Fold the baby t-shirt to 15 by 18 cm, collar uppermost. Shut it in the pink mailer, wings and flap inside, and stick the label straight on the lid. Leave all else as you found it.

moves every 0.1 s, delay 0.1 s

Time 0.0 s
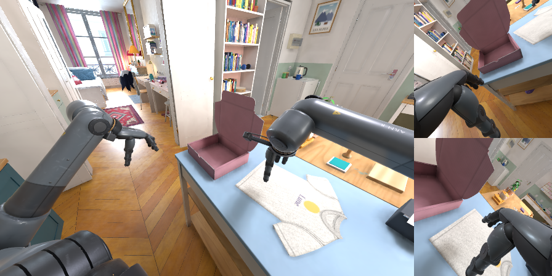C531 R562588344500600500556500583096t517487622i529606624m506607625r482607621e608544257 L442586359500600500444500417096t517513622i529394623m506393625r482393621e397593276 E534531

hold
E490502
E466509
E432517
E400525
E378531
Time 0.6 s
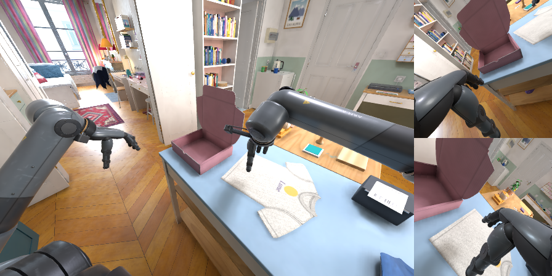C533 R541587352500600500541500591096t517487622i529606624m506607625r482607621e602543274 L420585347500600500459500409096t517513622i529394623m506393625r482393621e390592257 E524533

E371533
E381530
E407523
E443514
hold
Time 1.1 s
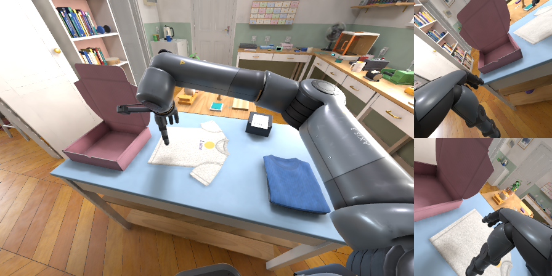C542 R464584351500600500481500598096t517487622i529606624m506607625r482607621e558540322 L368582277499600500519500402096t517513622i529394623m506393625r482393621e395589186 E489542

hold
hold
hold
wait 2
R506500497500501500500t500502501i500498501m500497500r500497500 L507500505t500498501i500502501m500503500r500503500
R511500494t500508502i499492501m500492500r501492500 L513500510500501500500t500492502i499508501m500508500r501508500
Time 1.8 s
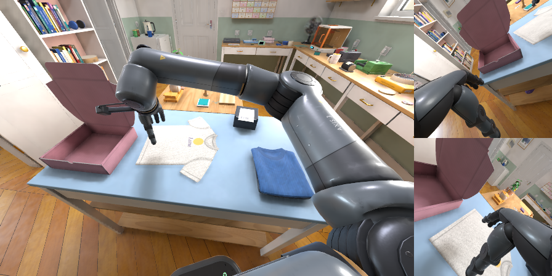C543 R457584349500600500475500597096t517487622i529606624m506607625r482607621e553540325 L365582269499600500524500403096t517513622i529394623m506393625r482393621e398589180 E486543

R515501493500502500500t500511501i499489501m500488500r501488500 L518500513t500489501i499511501m500512500r501512500
R516501493500502500500t500511501i499488500m500488500r501489500 L520501515500501500500t500489501i499512500m500512500r501512500
R517502491500502500500t500512500i499489500m500488500r501488500 L520501517500502500500t500488500i499511500m500512500r501512500
R518503490500503500500t500512500i499488500m500488500r501488500 L522501518t500488500i499512500m500512500r501512500
R519504490500503500500t500512500i499488500m500488500r501488500 L524501520500502500500t500488500i499512500m500512500r501512500
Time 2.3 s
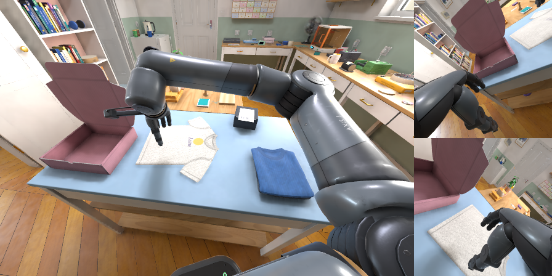C543 R465585345500600500478500598074t517501624i528591625m506592625r483592621e560540325 L375582276499600500522500403074t517499624i528409625m506408625r483408621e396587182 E486543

R519505490500503500500t500511500i499488500m500488500r501488500 L525501521t500489500i499512500m500512500r501512500
R519507490499503499500t500511500i499488500m500488500r501488500 L526502523500502499500t500489500i499512500m500512500r501512500
R519508490499504499500t500510500i500495500m500493500r500495500 L527502525501502499500t500491500i499511500m500512500r501511500e488486510
R518508490500504500500t500508500i500495500m500495500r500495500 L527502526501502500500t500491500i500505500m500505500r500505500e486462501
R518509490500503500500t500502500m500497500r500497500 L528502526500502500500t500498500i500503500m500504500r500504500e486435494
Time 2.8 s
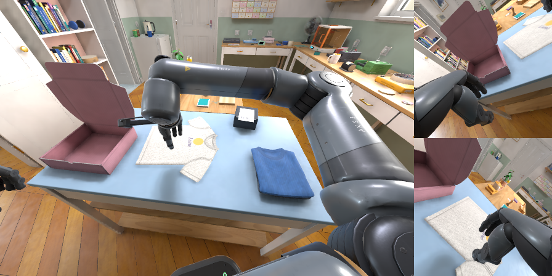C543 R475588339500600500485500599039t517518624i526573625m506574625r485574621e568540324 L388583288500600500519500402038t517482624i526428625m506427625r485427621e390582187 E486543

R517509490500503500500t500499500i500499500m500499500 L530503528500503500500t500497500e487435503
R515510490500504500500t500505499i500496499m500497499 L531503530501503499500i500503500
R513512491500504499500t500502500i500499500m500499500 L530503532501503499500t500491498i500506499m500503499
R512512492500503499500t500505499i500497500m500499500 L530503534501503499500t500498500i500501500m500501500
R511514493500502500500t500499500i500501500 L531503536501503500500i500498500m500499500
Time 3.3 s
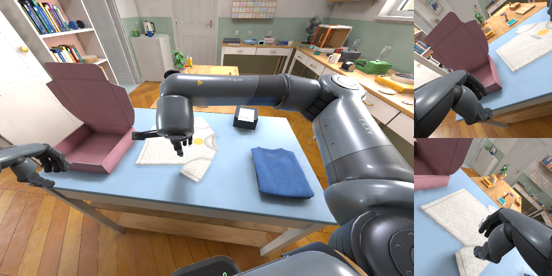C543 R483593334500600500491500600030t517524623i526570624m506570624r485571621e574541323 L404585304500600499514499401027t517476624i525433625m506431625r485431621e383554193 E486543

R510515493500502500500i500501500 L532503538501503500500m500499500
R509516494499502500500 L530503539501504500500m500499500
R507517495499502500500 L528504538501504499500
R506517495500502500500 L527504536501503499500e521456544
R505515495500502500500 L526505533501503499500
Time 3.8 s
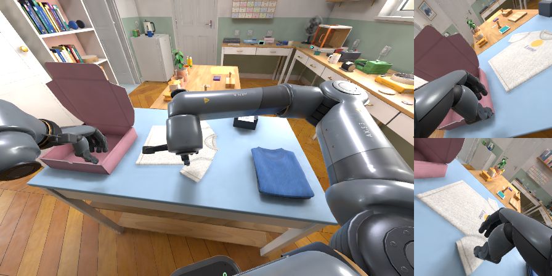C543 R489602330500600500495500600031t517523623i526570625m506571624r485571621e577544322 L420587324500600499508499400028t517475624i526431625m506431624r485431621e386524216 E486543

R504514496 L524506528501503499500
R503512497500501500500 L520506524501503500500
R501506498 L517508518501502500500
L515510514501502500500
R500500499 L512515511e505503518
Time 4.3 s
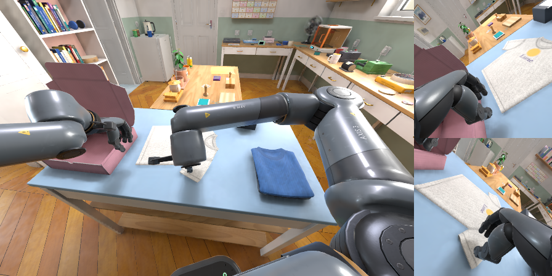C543 R490608328500600500498500600031t517523623i526570625m506571624r485571621e577547322 L432591338500600499503499400028t517475624i526431625m506431624r485431621e397512235 E486543

L509521509e500510517
L507525507e500510517
L507526505
L506524504
L505522502
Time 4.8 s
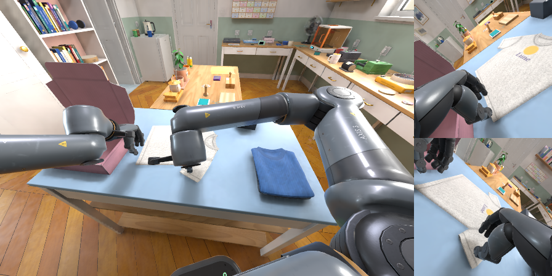C543 R491608328500600500498500600031t517523623i526570625m506571624r485571621e577547322 L437603342499600500502500400028t517475624i526431625m506431624r485431621e399515245 E486543

L503513501
L500504500
hold
hold
R506500509t500497500i500503500m500503500r500503500 L499500503t500503500i500498500m500498500r500497500e498504501
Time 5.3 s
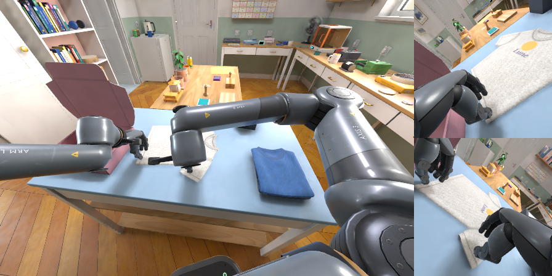C543 R490608328500600500498500600031t517523623i526570625m506571624r485571621e577547323 L438609343499600500501500400028t517475624i526431625m506431624r485431621e399517249 E486543

R512500518t500496500i500504500m500504500r500504500 L498500506t500507500i501493500m500493500r499493500e497507503
R515501523 L498500508500499499500e497508504
R516501525 L498501509e497509504
R518502527 L497502509500500500500i500499500e496511505
R518502527 L498502509e496512505
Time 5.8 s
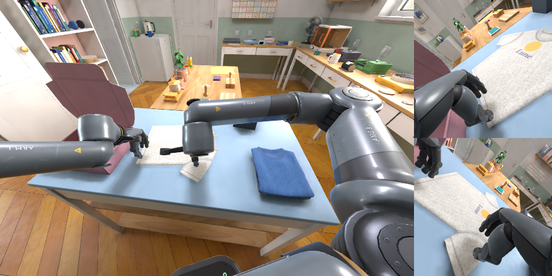C543 R496609337500600500498500600039t517519623i526574625m506574624r485575621e585546320 L437609346500600500502500400041t517482624i526424625m506424624r485424621e398520250 E486543

R517503526 L498501507e497509503
R515504523 L499501503
R510502514 L499500501
hold
hold
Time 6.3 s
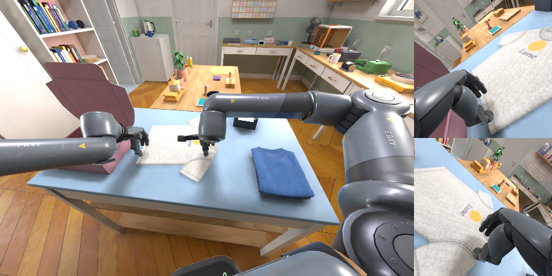C543 R505610350500600500498500600039t517519623i526574625m506575624r485575621e593546315 L437609349500600500502500400042t517482624i526424625m506424624r485424621e397524252 E486543

hold
hold
hold
R500496500e499497501 L500496500e499496500
R500489500e499489501 L500489500e499489500
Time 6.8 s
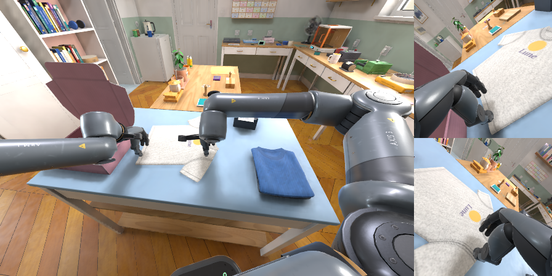C543 R505610350500600500498500600039t517519623i526574625m506575624r485575621e593546315 L437610349500600500502500400042t517482624i526424625m506424624r485424621e397524252 E486543

R500481500e499481500 L500481500e500481500
R500475500e500478500 L500475500e500477499
R500472500e500476500 L500472500e500476498
R500475500e500477500 L500475500e500477498
R500479500e500479500 L500480499e500479499
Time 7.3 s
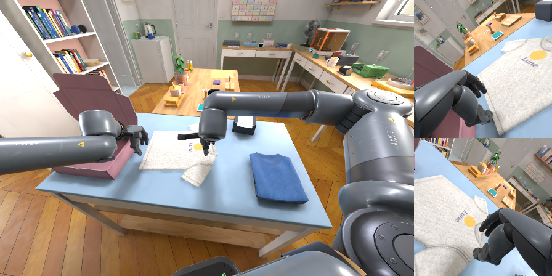C543 R505609350500600500498500600039t517519623i526574625m506575624r485575621e593547315 L437608349500600500502500400042t517482624i526424625m506424624r485424621e397525251 E486543

R500481500e500481500 L500481499e500480500
R500480500e500480500 L500480500e500480500
R500480499e500480500 L500480500e500480500
R500483500e499481501 L500483500e500481501
R500489500e499485501 L500489500e500485502
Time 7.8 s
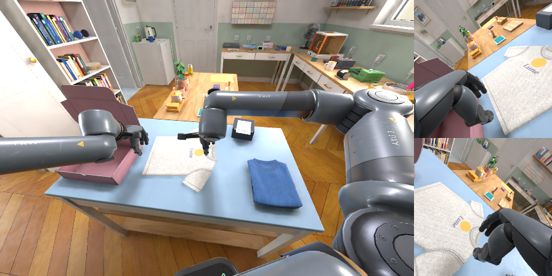C543 R505609350500600500498500600039t517519623i526574625m506575624r485575621e593547315 L437608349500600500502500400042t517482624i526424625m506424624r485424621e397524251 E486543

L500496500
hold
hold
hold
hold
hold
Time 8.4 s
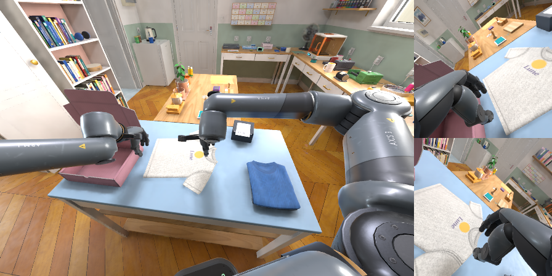C543 R505610350500600500498500600039t517519623i526574625m506575624r485575621e593546315 L437610349500600500502500400042t517482624i526424625m506424624r485424621e397524252 E486543

L498499499500501500500
L495499496499502500500
L491498492499503500500e499492492
L487497489499505499500e499488488
L483495486499506498500e498488483
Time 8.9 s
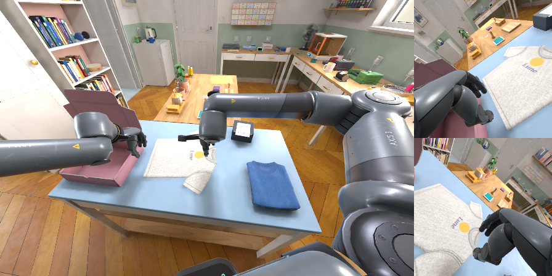C543 R505610350500600500498500600039t517519623i526574625m506575624r485575621e593546315 L434609347500600499498499400042t517482624i526424625m506424624r485424621e396523250 E486543

L481494484499506497500e497488479
L481491483501507496500e496488476
L482489482503507494500e495489473
L483488482506507492500e495492471
L485487483509506491500e495495470
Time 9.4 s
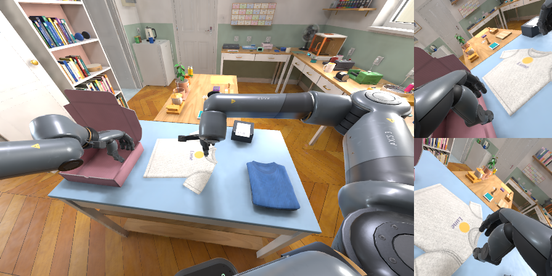C543 R505610350500600500498500600039t517519623i526574625m506575624r485575621e593546315 L424605338509600501486503401042t517482624i526424625m506424624r485424621e394517238 E486543

L487486486512505491500e494499469
L490486489514503490500e493503471
L494486491516501490500e492507473
L496487493518499491500e491510475
L498489495518498492500e491513478
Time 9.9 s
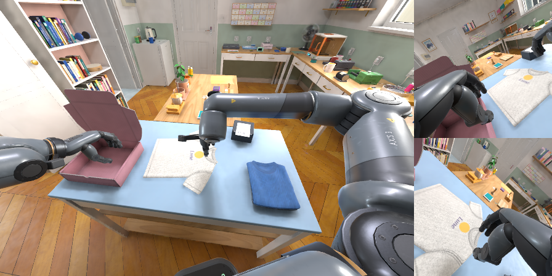C543 R505610350500600500498500600039t517519623i526574625m506575624r485575621e593546315 L419597332527592527483532407042t517482624i526424625m506424624r485424621e391517221 E486543

L500492497516496494500e492515483
L502494498514495495500e492515486
L502496499512495495500e493515490
L503498499509495496500e494513493
L503499499507495497500e495512495
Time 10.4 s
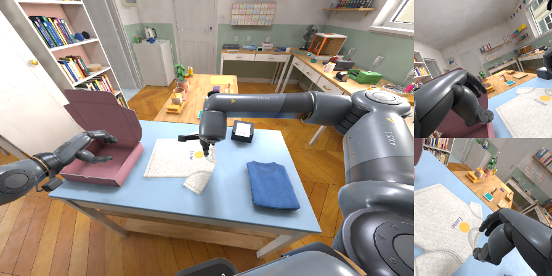C543 R505610350500600500498500600039t517519623i526574625m506575624r485575621e593546315 L419592332533578553495558419042t517482624i526424625m506424624r485424621e386524212 E486543

L503499500505496498500
L503500500503497499500
hold
L501500500
hold
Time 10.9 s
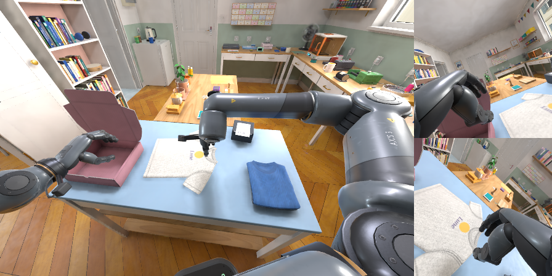C543 R505610350500600500498500600039t517519623i526574625m506575624r485575621e593546315 L421592332532573560501563423042t517482624i526424625m506424624r485424621e385528211 E486543

hold
L500500500501500500500
hold
L501498502500502499500
L503496505500504499500
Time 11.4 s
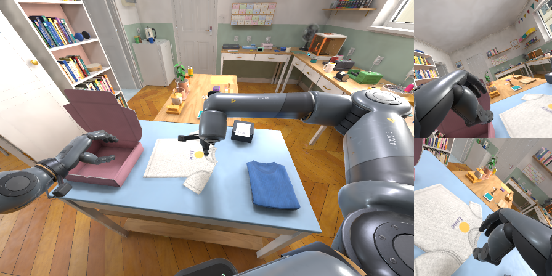C543 R505610350500600500498500600039t517519623i526574625m506575624r485575621e593546315 L421592332532573561501564423042t517482624i526424625m506424624r485424621e384529211 E486543

L504496508500506498500
L504496510500508498500
L504496512500509498500e490529503
L505497514499509499500
L506500515498509500500
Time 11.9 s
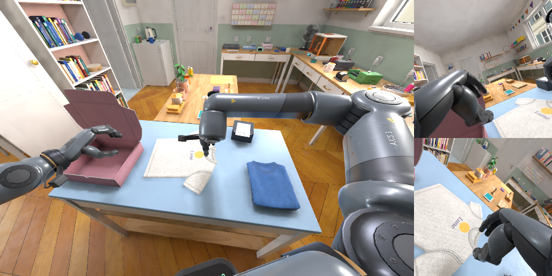C543 R505610350500600500498500600039t517519623i526574625m506575624r485575621e593546315 L424590337542572555492563423042t517482624i526424625m506424624r485424621e381540211 E486543

L505505516496509501500e493542515
L504509519494508502500e495543518
L504513521492506504500e499545524
L505517523491504505500e503545529
L506521525489502506500e507543533
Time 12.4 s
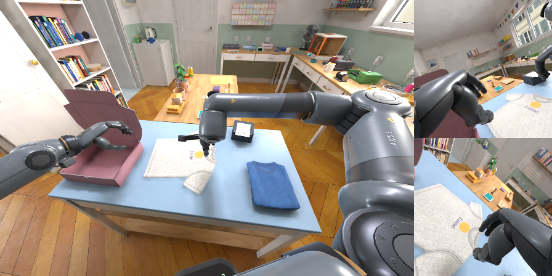C543 R505610350500600500498500600039t517519623i526574625m506575624r485575621e593546315 L427595347546579540478554418042t517482624i526424625m506424624r485424621e378563221 E486543

L508522527488500508500e512541538
L509523528487497509500e516536540
L512522528487495510500e521533542
L515520527487493511500e525529543
L517517526487492511500e528524543
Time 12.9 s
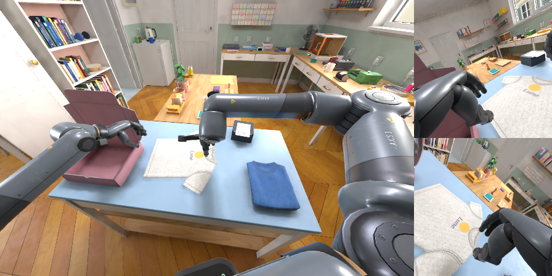C543 R505610350500600500498500600039t517519623i526574625m506575624r485575621e593546315 L432608362532593520475528408042t517482624i526424625m506424624r485424621e385584242 E486543

L518513523489490511500e530520540
L519509520490489511500e530515537
L519504516492490510500e530511533
L519501513494490509500e529508528
L518499510495491509500e526504524
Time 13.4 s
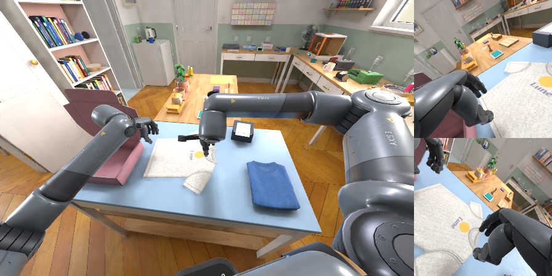C543 R505610350500600500498500600039t517519623i526574625m506575624r485575621e593546315 L441613372512599505489506401042t517482624i526424625m506424624r485424621e401594263 E486543

L516498507496492508500e522502520
L512498505497493506500e517501515
L508498503498495504500e512501509
L505498501e507501505
hold
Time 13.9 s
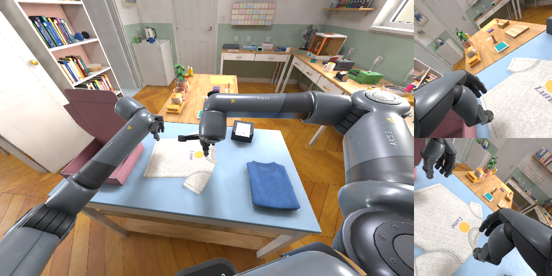C543 R505610350500600500498500600039t517519623i526574625m506575624r485575621e593546315 L448612375500600500502500400042t517482624i526424625m506424624r485424621e412595273 E486543

hold
hold
R501504510 L498503503
R501508521 L496507506
R501511528 L496509508
R501512530 L495510509
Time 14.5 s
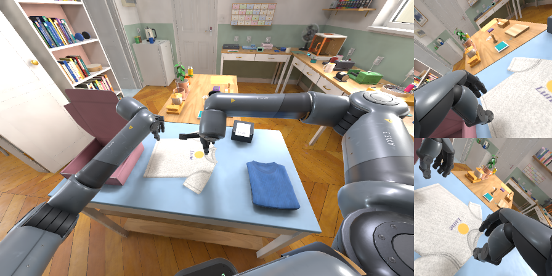C543 R505612354500600500498500600039t517519623i526574625m506575624r485575621e592547316 L447613377500600500502500400042t517482624i526424625m506424624r485424621e413595274 E486543

R502513532 L495511509
R502514534 L495512509
R502514535 L494513509
R501515534 L494513510
R501516533 L494514509
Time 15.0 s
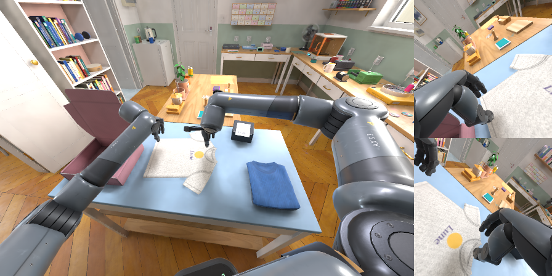C543 R506619372500600500498500600039t517519623i526574625m506575624r485575621e589552318 L444620382500600500501500400042t517482624i526424625m506424624r485424621e414595275 E486543

R501516530 L494514509
R501515526 L495515508
R501515521 L496514506
R501515514 L497514504
R500514508 L497514503
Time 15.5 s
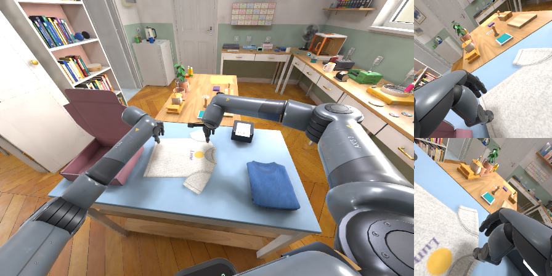C543 R506627386500600500498500600039t517519623i526574625m506575624r485575621e583557321 L442627386500600500501500400042t517482624i526424625m506424624r485424621e417595276 E486543

R499513504 L498514502
R500513501 L499513502
R501512500500501500500 L499512502
R500511500 L499511502
R500510500 L498511502
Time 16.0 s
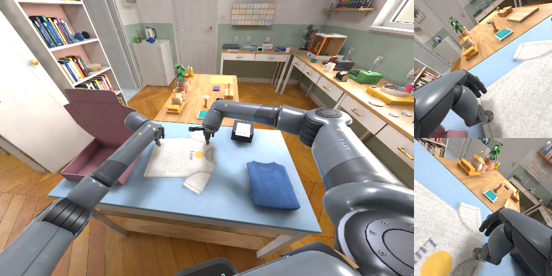C543 R507635390500600500498500600039t517519623i526574625m506575624r485575621e581561321 L440635388500600500501500400042t517482624i526424625m506424624r485424621e418597276 E486543

R500509499 L499510501
R500507499 L499509501
R500506500 L500508500500499500500
R500506500 L500506500
R500505500 L500505500
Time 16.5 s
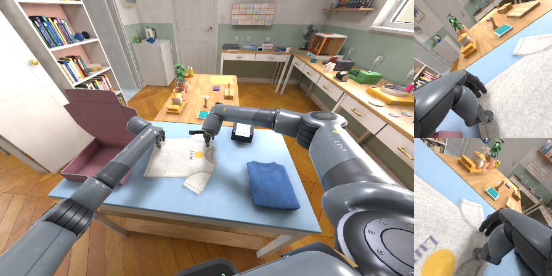C543 R507640390500600500499500600039t517519623i526574625m506575624r485575621e580563322 L440640388500600500502500400042t517482624i526424625m506424624r485424621e420598276 E486543

R500503500 L500503500
hold
L500500500
hold
L500500500
R500501500 L500501500
R500502500 L500502500
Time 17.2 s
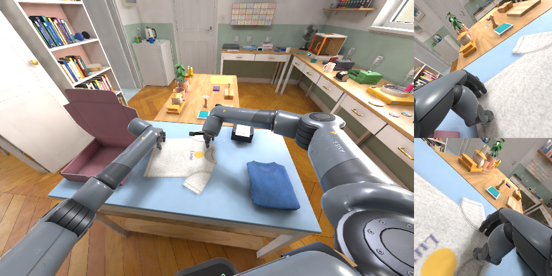C543 R507642390500600500499500600039t517519623i526574625m506575624r485575621e579564322 L440642389500600500502500400042t517482624i526424625m506424624r485424621e420598276 E486543

R500503500 L500503499
R500503500 L500503499
L500502500
hold
R500500500
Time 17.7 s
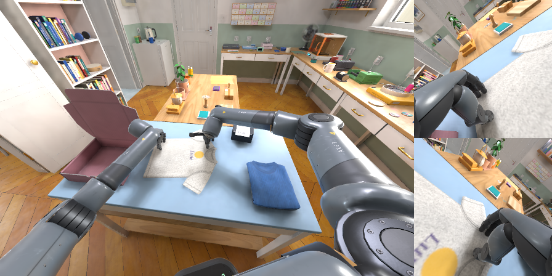C543 R507643390500600500499500600039t517519623i526574625m506575624r485575621e579564322 L440643389500600500502500400042t517482624i526424625m506424624r485424621e420598276 E486543

hold
L500501500
R500501500 L500502500
R500503500 L500503500m500500501
hold
R500501500 Li500499500
L500504499
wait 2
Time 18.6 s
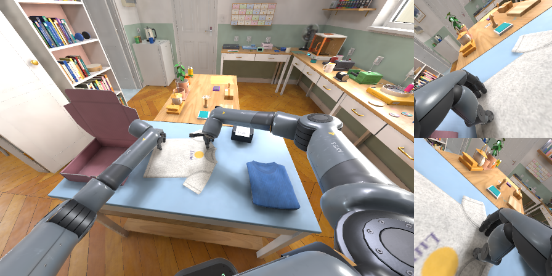C543 R506644390500600500499500600039t517519623i526574625m506575624r485575621e579565322 L440643389500600500502500400042t517483624i526424625m506425625r485424621e420599276 E486543

R500502500
R500504500
Lt500499499m500499500
hold
Rt500499500
hold
Rt500503500i500498500m500498500r500497500 L500503500t500498500i500502500m500502500r500503500
Rt500504500i500496500m500495500r500495500 Lt500496500i500505500m500504500r500505500
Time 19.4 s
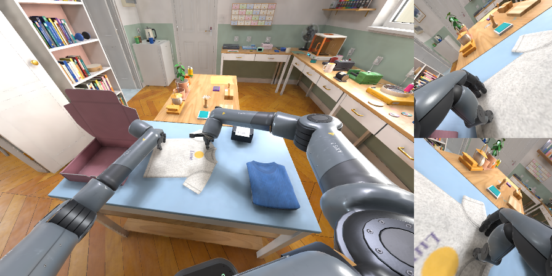C543 R506644390500600500499500600039t517519623i526574625m506574624r485575621e579565322 L440643389500600501502501400041t517482623i526424625m506424624r485424621e420599276 E486543

Rr500495500 Lr500505500
Rt500504500i500495500m500495500r500495500 Lt500497501i500505500m500504501r500505500
Rt500504500i500496500m500495500r500494500 Lt500497501i500505500m500504501r500505500
Ri500495500m500495500r500494500 Lt500497500i500505500m500504500r500505500
Rt500504500i500495500m500495500r501494500 Lt500495500i500505500m500505500r500505500
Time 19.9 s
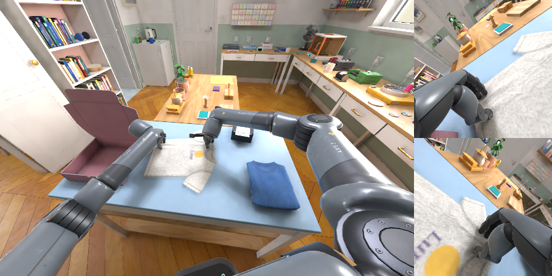C543 R506644390500600500499500600028t517524623i526569625m506567624r486567621e579565322 L440643389500600500502500400031t517478624i526431625m506430625r486432621e420599276 E486543

Rt500504500i500495500m500495500r501494500 Lt500495500i500505500m500505500r500505500
Rt500504500i500495500m500495500r501494500 Li500505500m500504500r500505500
Rt500504500i500495500m500495500r501494500 Lt500495500i500505500m500505500r500505500
Rt500505500i500495500m500495500r501494500 Lt500495500i500505500m500504500r500505500
Rt500505500i500495500m500495500r501494500 Lt500494500i499505500m500504501r500505500
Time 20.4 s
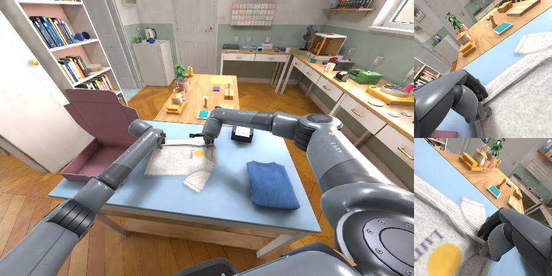C543 R506644390500600500499500600018t517527624i525562625m506561625r486559621e579565322 L440643389500600500502500400021t517473624i525437625m506436624r486439621e420599276 E486543

Rt500505500i500495500m500495500r501494500 Lt500494500i499506500m500504501r500506500
Rt500505500i500495500m500495500r501494499 Lt500494500i499506500m500505500r500506500
Rt500506500i499495500m500495500r500494499 Lt500493500i499506500m500506500r501506500
Rt500506500i499494500m500495500 Lt500493500i499507500m500506500r501506500
Rt500506500i499494500m500495500r500498500 L499504500t500492499i499508499m500506500r500505500
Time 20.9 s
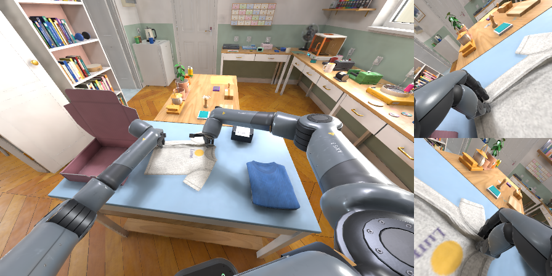C543 R506644390500600500499500600004t516534624i524555625m506553625r487549621e579565322 L440643389500600500502500400006t517466625i524444626m506444625r487448621e420598276 E486543

Rt500508499i499493498m500495499 Lt500491499i499508498m500506499
Rt501512496i499492497m500496498 Lt500497499m500507499
Rt504530488i499484493m500491495 Lt501488496i499508497m500504498
Rt507544477i498476488m500486492 Lt504471488i499517493m500508496
Rt508548473i498474486m500484491 Lt506457477i498525487m500512492
Lt507454474i498528485m500513492
